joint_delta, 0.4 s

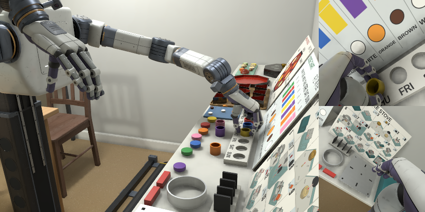R joints 86 80 -59 126 -101 86 -136, 460 -333 301, 0 0 -100, 100 0 0, 96, tips 15 -12 123, 21 106 124, 4 106 125, -13 107 122, -28 104 102. L joints 71 25 -80 61 49 -55 45, 744 161 34, 0 -1 -100, -100 0 0, 27, tips 15 -25 124, 24 -66 125, 7 -67 125, -10 -43 56, -22 -42 51. Torso joints 687. Base. Camera 848 -796 459, -38 87 -33, 92 38 -5

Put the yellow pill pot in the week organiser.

L499500500499499501500504t500503500i500497500m500497500r500500499l500500500 B500500500
